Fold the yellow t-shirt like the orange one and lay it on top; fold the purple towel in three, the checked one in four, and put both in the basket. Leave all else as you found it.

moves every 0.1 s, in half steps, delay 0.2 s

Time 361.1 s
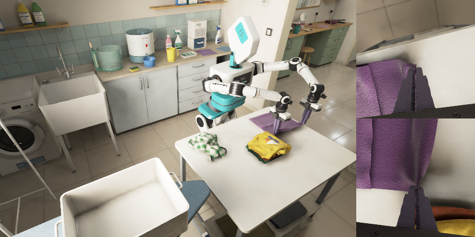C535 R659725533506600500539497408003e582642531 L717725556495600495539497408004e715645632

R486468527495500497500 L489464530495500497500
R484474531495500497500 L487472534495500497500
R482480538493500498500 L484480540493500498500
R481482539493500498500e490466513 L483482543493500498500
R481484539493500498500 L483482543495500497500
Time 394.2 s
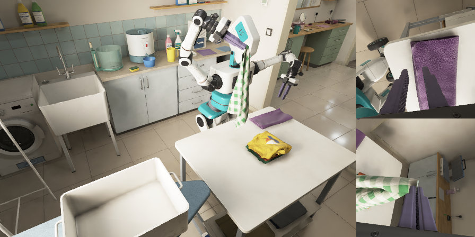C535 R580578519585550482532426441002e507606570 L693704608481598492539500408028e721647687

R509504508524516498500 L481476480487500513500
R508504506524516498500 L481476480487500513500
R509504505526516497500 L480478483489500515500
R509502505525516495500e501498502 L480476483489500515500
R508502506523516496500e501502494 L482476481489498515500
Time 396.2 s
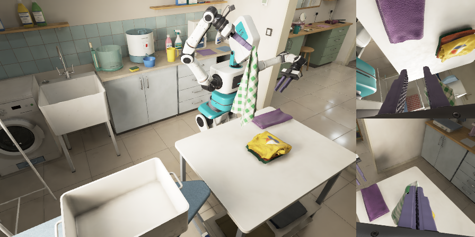C535 R590582526579559482475504403002e510603572 L673678589438565455546483413031e721652692

R509502505523516496500e502500493 L476488484496496514500
R508504504523518496500e503498497 L476488481496496514500
R507504505523518496500e504496505 L476488481496496514500
R509502508522518498500e504496502 L476488484496496514500
R508502506522518498500e503500495 L476488484496496514500
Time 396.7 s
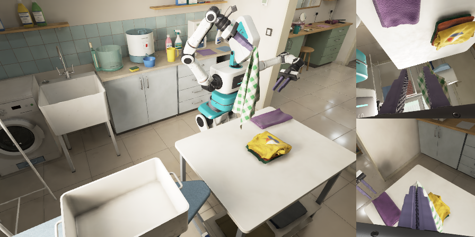C535 R592582527578560482462523411002e510603571 L667674585433555450551485415031e721653691

R509504505523518496500 L477486482495496512500
R509504505523516496500 L477488482495496512500
R508502506522516498500e506496498 L476488484496496514500
R508502506522518498500e505500493 L476486484494496515500
R509504505523518496500e505500496 L477486482496498514500
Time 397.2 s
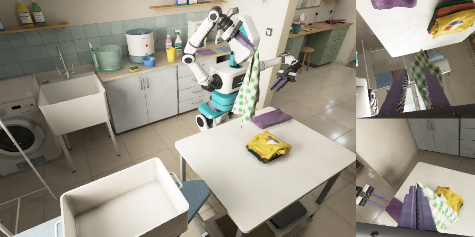C535 R595583529577562483448544427002e511603572 L660671579428544446556489418031e722653689

R509504505523518496500e504496502 L477488482496498514500
R508504506523518496500e504496499 L477488482496496514500
R508502506523516496500e505500493 L476488484496496514500
R508502506523516496500e506498495 L476488484495496512500
R509504505523518496500e503496500 L477488482495496512500
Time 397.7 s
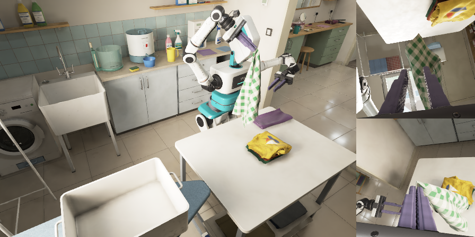C535 R597584531575563483439559448002e513602571 L653667575425532442559494420031e723653686

R508504506522518498500e504498499 L479486484496496514500
R508502506522518498500e505500493 L479488484496496514500
R509504505523516496500 L477488482496496514500
R508504506522516498500 L479488484496496514500
R504502505514510498500 L487492490
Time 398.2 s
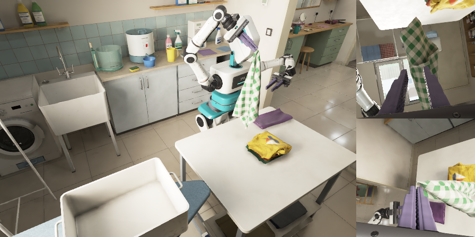C535 R599585532574565484434569472002e514602570 L647664570424520438563498422031e724654682

hold
hold
hold
hold
hold
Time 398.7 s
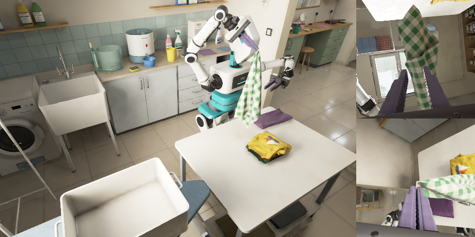C535 R600586533574565486433573485002e514601570 L644662568424514437564500423031e725655680

hold
hold
hold
hold
hold
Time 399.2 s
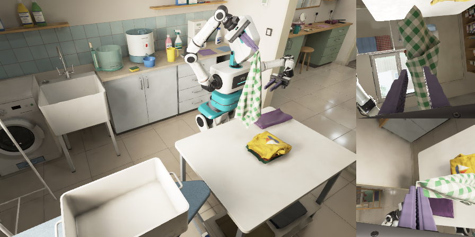C535 R600586533574565486433573484002e514602570 L644662568424514437564500423031e725655680

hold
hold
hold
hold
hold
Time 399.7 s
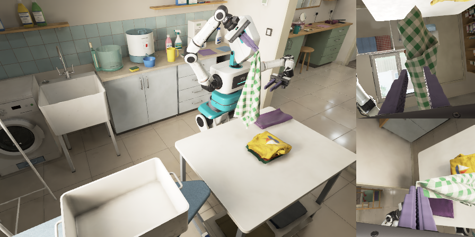C535 R600586533574565486433573484002e514602570 L644662568424514437564500423031e725655680

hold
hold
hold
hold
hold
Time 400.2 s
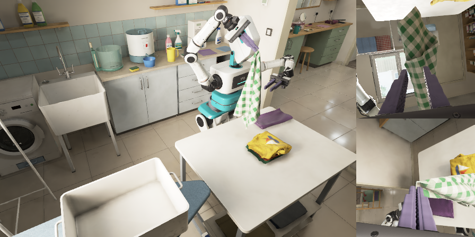C535 R600586533574565486433573484002e514602570 L644662568424514437564500423031e725655680

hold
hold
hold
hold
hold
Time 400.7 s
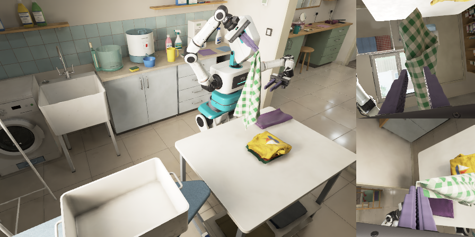C535 R600586533574565486433573484002e514602570 L644662568424514437564500423031e725655680

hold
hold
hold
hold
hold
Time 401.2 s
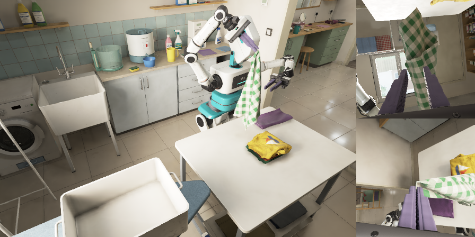C535 R600586533574565486433573484002e514602570 L644662568424514437564500423031e725655680

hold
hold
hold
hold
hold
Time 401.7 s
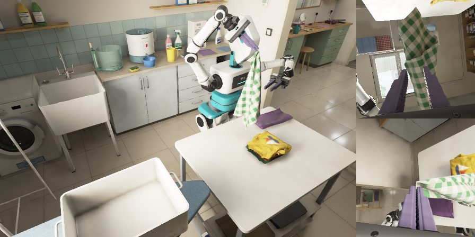C535 R600586533574565486433573484002e514602570 L644662568424514437564500423031e725655680

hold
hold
R500500500510508499500
R499500498523516499500
R499502498527518498500e509498492
R500502500527518498500
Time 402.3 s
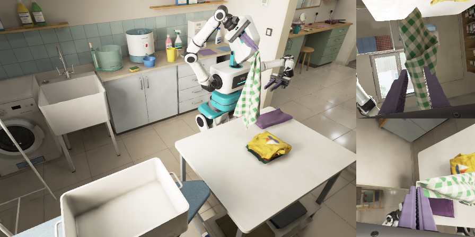C535 R600586533574566486433573488002e515601570 L644662568424514437564500423031e725655680

R499502498526518497500e504502489
R498500501526518497500
R499502498527518498500
R500502500526518499500
R500502500526516499500
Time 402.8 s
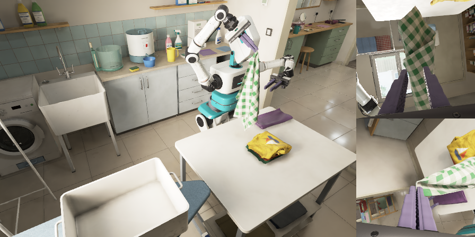C535 R600586533574567490435574515002e516601569 L644662568424514437564500423031e725655680

R497500500526516497500
R499502498526518497500e501502492
R500500500527518498500
R500500500527518498500e504504489
R500500500526518499500
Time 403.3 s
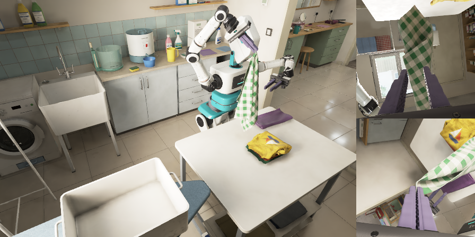C535 R600586533574567495441568543002e518601568 L644662568424514437564500423031e725655680

R497502500526518499500
R498502501526516497500
R500500500526516497500
R499500498527518498500
R500500500527518498500
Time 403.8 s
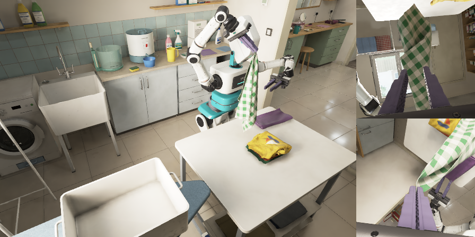C535 R600587533574567500452554569002e518601567 L644662568424514437564500423031e725655680

R500500500524518498500
R500500500524518498500e495506491
R500502500527518498500
R500502500527516498500
R500500500524516498500
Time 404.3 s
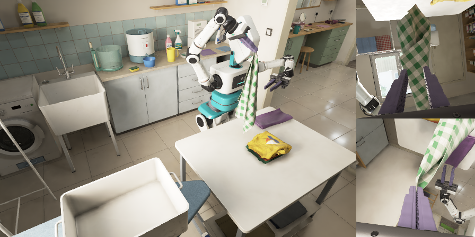C535 R600587533576565503466535587002e518602566 L644662568424514437564500423031e725655680

R500498500514510498500
hold
R499500498
hold
hold
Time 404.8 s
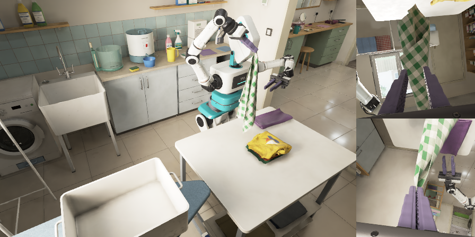C535 R600587533577563506476520595002e517602566 L644662568424514437564500423031e725655680

hold
hold
hold
hold
hold
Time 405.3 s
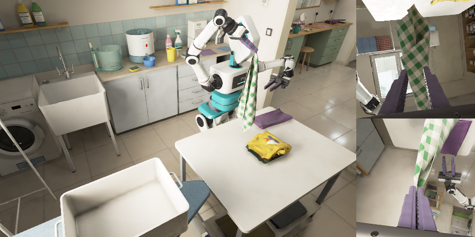C535 R599587533577563506476520595002e517602566 L644662568424514437564500423031e725655680

hold
hold
hold
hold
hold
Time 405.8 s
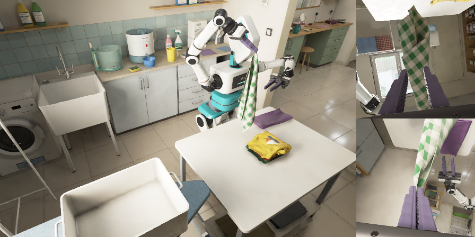C535 R599587533577563506476520595002e517602566 L644662568424514437564500423031e725655680

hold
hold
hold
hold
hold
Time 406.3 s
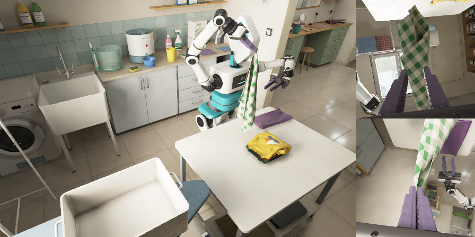C535 R599587533577563506476520595002e517602566 L644662568424514437564500423031e725655680

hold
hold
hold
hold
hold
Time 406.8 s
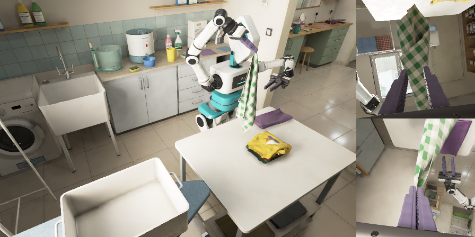C535 R599587533577563506476520595002e517602566 L644662568424514437564500423031e725655680

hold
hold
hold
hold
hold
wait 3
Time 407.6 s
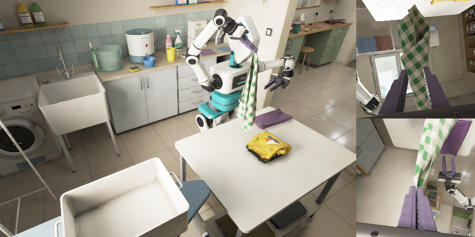C535 R599587533577563506476520595002e517602566 L644662568424514437564500423031e725655680

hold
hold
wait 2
R500498497490496501500
R501496494480492501500
R501494494474492501500
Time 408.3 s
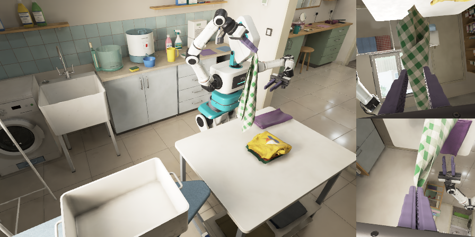C535 R599587533577563505476521595002e517602566 L644662568424514437564500423031e725655680

R501494494472492500500e496502501
R499494496473490499500
R499494493474490501500
R499494493474490501500
R501492494472490500500
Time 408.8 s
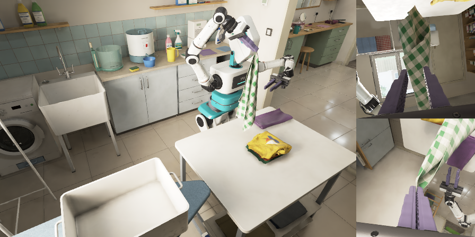C535 R599585531577564497468543584002e517602566 L644662568424514437564500423031e725655680

R501492494472490500500
R499492496473490499500
R501494494473490499500
R499494493474490501500
R501494494474490501500
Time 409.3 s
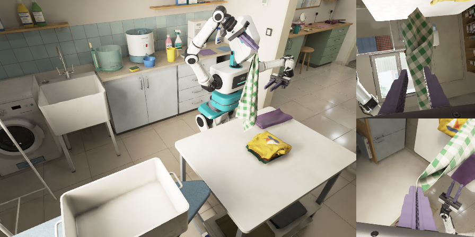C535 R599584530577563489461560569002e515602567 L644662568424514437564500423031e725655680

R501492494473490499500
R501492494472492500500
R501492494473490502500
R501492494474490501500
R501494494474492501500
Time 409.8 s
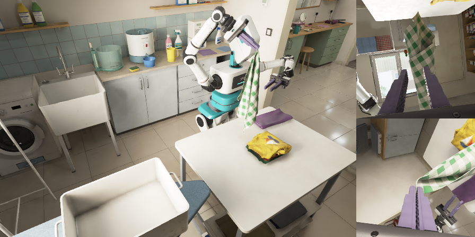C535 R600582528578559479455576546002e513603568 L644662568424514437564500423031e725655680

R499494493478504502500
R499496490481516505500
R501498489484522508500
R501496489485522507500e502488522
R499496490485522507500e503492513
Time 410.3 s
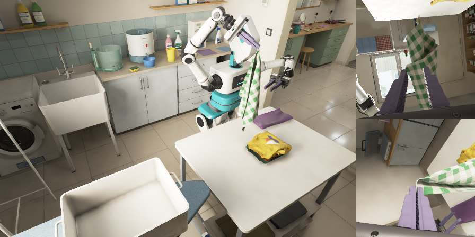C535 R599581526576556468453582531002e511604571 L644662568424514437564500423031e725655680

R498498488484522506500e503494510
R499498490484522506500e505494509
R499496490485520507500e508492506
R499496490485520507500e512490505
R499496490485522507500e512492505
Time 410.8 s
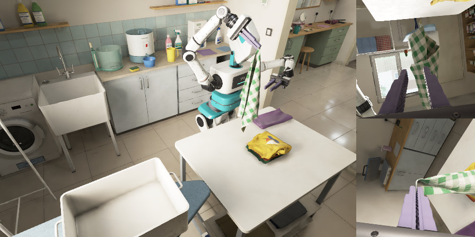C535 R599580523562554443454584529002e512601575 L644662568424514437564500423031e725655680

R498496491485522507500e514492504
R498494491485522507500e515490503
R498494491482522507500e515490503
R498496491485520507500e518494493
R499498496491512505500e514498488
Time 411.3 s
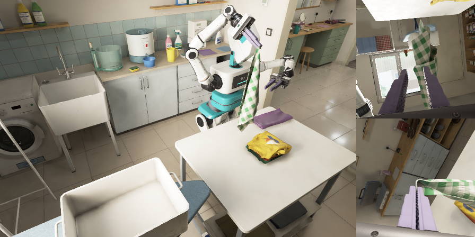C535 R599578520545548425454584527002e515599576 L644662568424514437564500423031e725655680

hold
hold
hold
hold
hold
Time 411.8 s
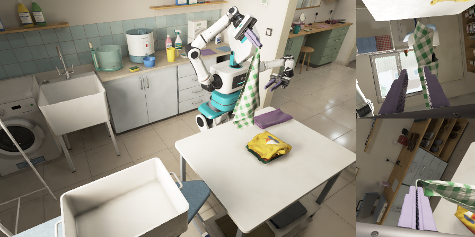C535 R599578519537545419453585526002e518598575 L644662568424514437564500423031e725655680

hold
hold
hold
hold
hold
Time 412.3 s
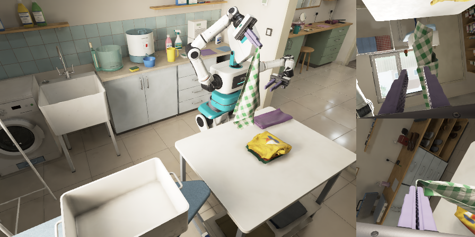C535 R599578519538545419453585526002e518598575 L644662568424514437564500423031e725655680

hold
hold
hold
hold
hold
